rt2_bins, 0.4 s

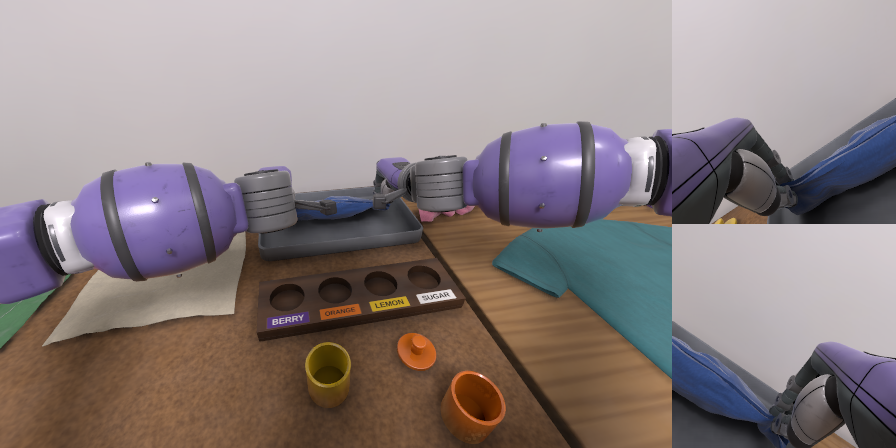R 700 -216 70, 47 0 -88, 88 -1 47, 0, tips 15 38 123, 22 49 125, 7 44 123, -12 47 121. L 702 -9 71, 47 -1 -88, -88 1 -48, 0, tips 15 -41 125, 21 -53 127, 3 -49 125, -12 -47 122. Base. Head -12 35. Camera 213 -18 366, 80 -16 -58, -20 -98 0

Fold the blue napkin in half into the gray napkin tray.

0 109 128 114 128 128 128 255 128 128 128 128 128 128 128 128 128 128 128 128 110 128 114 128 128 128 255 128 128 128 128 128 128 128 128 128 128 128 128 128 128 128 128 128
